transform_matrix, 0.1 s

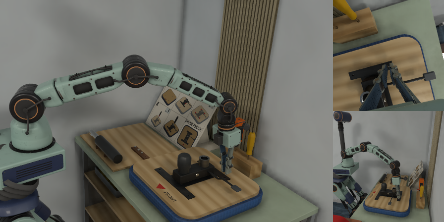R 647 -359 824, 15 -3 -99, -13 -99 1, 10. Base. Camera -390 -1142 1563, 62 69 -37, 76 -65 6
matrix: 0.980 -0.134 0.149 0.647 -0.132 -0.991 -0.028 -0.359 0.151 0.008 -0.989 0.824; gripper: 0.010
base: 0.000 0.000 0.000

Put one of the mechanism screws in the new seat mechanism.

matrix: 0.979 -0.134 0.152 0.648 -0.131 -0.991 -0.030 -0.358 0.154 0.010 -0.988 0.817; gripper: 0.001
